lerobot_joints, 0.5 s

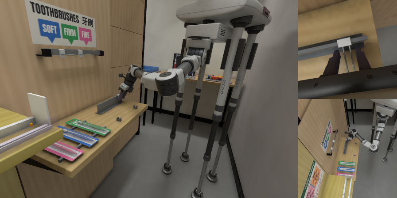R joints -21 73 101 127 -51 -74 -48, 537 -349 786, 20 -38 -90, -89 -46 0, 36. Torso joints 620. Base. Camera 1021 472 1120, -63 -70 -33, -75 65 7
{"j1.pos": -20.6, "j2.pos": 72.9, "j3.pos": 100.9, "j4.pos": 127.2, "j5.pos": -51.5, "j6.pos": -74.5, "j7.pos": -47.7, "grip.pos": 33, "t1.pos": 619.6, "forward.pos": 0.0, "left.pos": 0.0, "turn_left.pos": 0.0}

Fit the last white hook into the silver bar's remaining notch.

{"j1.pos": -20.6, "j2.pos": 72.8, "j3.pos": 100.9, "j4.pos": 127.2, "j5.pos": -51.4, "j6.pos": -74.5, "j7.pos": -47.7, "grip.pos": 15, "t1.pos": 619.5, "forward.pos": 0.1, "left.pos": -0.1, "turn_left.pos": 0.0}
